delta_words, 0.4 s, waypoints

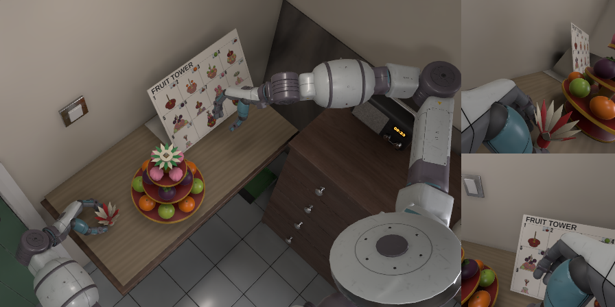R 100 1319 837, -32 90 -31, -69 1 72, 43, tips 21 26 153, 30 90 155, 6 90 154. L -292 1523 552, 76 64 10, 13 0 -99, 39, tips 21 -28 153, 29 -87 154, 6 -88 154. Base. Camera 1577, 8 88 47, 100 -9 0

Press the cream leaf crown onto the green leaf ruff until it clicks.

R away 1 open 1t500500500i500500500m500500500 L right 15 down 8 away 1 tipaway 0 close 1t500500500i500500500m500500500 B500500500
